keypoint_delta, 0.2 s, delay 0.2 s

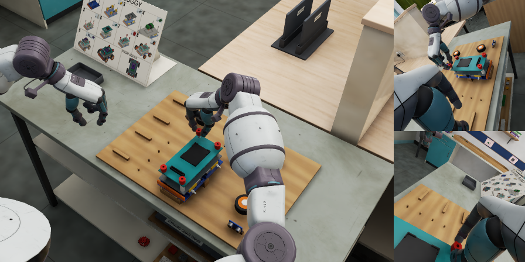R 2 1001 965, -5 100 2, -76 -5 65, 6, tips 22 37 153, 25 71 155, 9 56 78. L -313 913 914, -2 100 1, -99 -2 -11, 14, tips 21 -34 153, 23 -82 155, 9 -55 93. Base. Camera 1905, 0 72 69, 100 0 0

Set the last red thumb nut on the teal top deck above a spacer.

R505501496488500511497499503t502511497i501490496m500500500 L500500500496500500505500500t500500500i500500500m500500500 B500500500
